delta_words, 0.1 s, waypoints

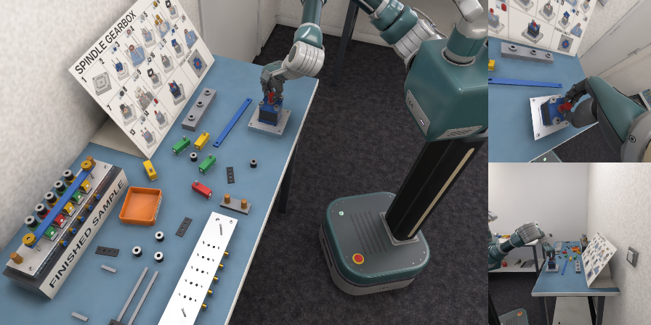R 85 792 869, -1 100 1, -50 -1 87, 11, tips 15 33 123, 24 60 125, 6 59 125, -10 43 56, -22 42 51. Base. Camera 915, 0 79 61, 100 0 0

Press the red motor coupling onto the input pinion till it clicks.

R down 1 close 11t502513496i498493498m500494498r500500500l501499501 B500500500
